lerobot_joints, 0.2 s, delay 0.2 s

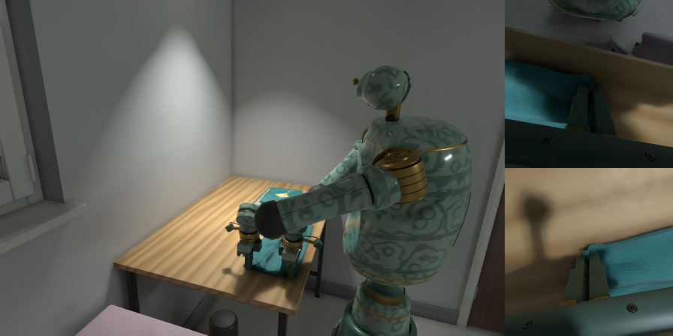R joints 43 -16 -38 53 152 114 7, 473 34 14, -1 -5 -100, -9 -99 5, 4. L joints 76 18 -117 107 80 -75 116, 316 42 16, 0 -6 -100, 10 99 -6, 5. Torso joints 366. Base. Camera 207 1008 704, 25 -92 -30, -96 -26 2
{"right_j1.pos": 42.5, "right_j2.pos": -16.2, "right_j3.pos": -38.4, "right_j4.pos": 52.7, "right_j5.pos": 151.9, "right_j6.pos": 114.3, "right_j7.pos": 7.3, "right_grip.pos": 3, "left_j1.pos": 76.1, "left_j2.pos": 17.8, "left_j3.pos": -117.0, "left_j4.pos": 107.4, "left_j5.pos": 80.2, "left_j6.pos": -74.5, "left_j7.pos": 116.1, "left_grip.pos": 5, "t1.pos": 366.5, "forward.pos": 0.0, "left.pos": 0.0, "turn_left.pos": 0.0}

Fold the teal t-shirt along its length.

{"right_j1.pos": 43.0, "right_j2.pos": -16.6, "right_j3.pos": -38.3, "right_j4.pos": 51.5, "right_j5.pos": 152.0, "right_j6.pos": 114.1, "right_j7.pos": 7.3, "right_grip.pos": 0, "left_j1.pos": 76.1, "left_j2.pos": 17.7, "left_j3.pos": -117.2, "left_j4.pos": 107.4, "left_j5.pos": 79.8, "left_j6.pos": -74.9, "left_j7.pos": 116.6, "left_grip.pos": 6, "t1.pos": 366.2, "forward.pos": 0.1, "left.pos": -0.1, "turn_left.pos": 0.0}
